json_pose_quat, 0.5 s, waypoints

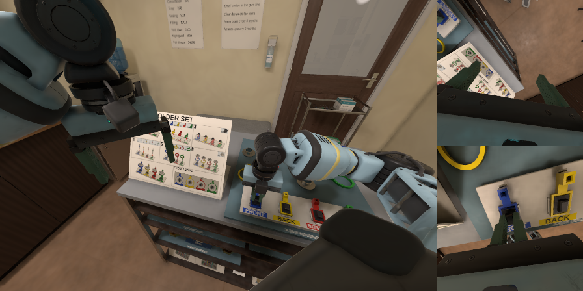R 387 -294 918, 0 0 -100, -67 -74 1, 13. L 432 5 1161, 0 0 -100, 0 100 0, 110. Base. Camera 178 -40 1358, 72 -37 -59, -45 -89 0
{"right": {"position": [0.387, -0.294, 0.918], "rotation": [0.003, 0.933, -0.361, -0.001], "gripper": 0.013}, "left": {"position": [0.432, 0.005, 1.161], "rotation": [0.001, 0.000, 1.000, -0.001], "gripper": 0.110}, "base": [0.000, 0.000, 0.000]}

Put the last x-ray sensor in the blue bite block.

{"right": {"position": [0.387, -0.293, 0.909], "gripper": 0.008}}
